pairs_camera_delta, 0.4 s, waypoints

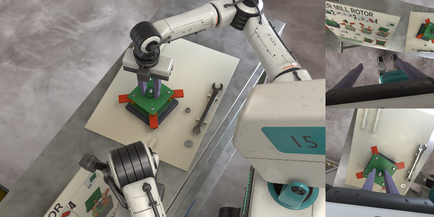R -36 -50 1312, 3 49 87, 95 25 -17, 31. L -39 210 885, 3 48 87, 23 -85 47, 128. Base. Camera 1221, -3 -49 -87

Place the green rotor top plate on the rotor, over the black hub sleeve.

R: position x=+0 y=+1 z=+1 rotation rx=+0.3 ry=-0.2 rz=-0.3 grip=+15 | L: position x=+0 y=+0 z=+0 | base forward=+0 left=+0 turn_left=+0.0
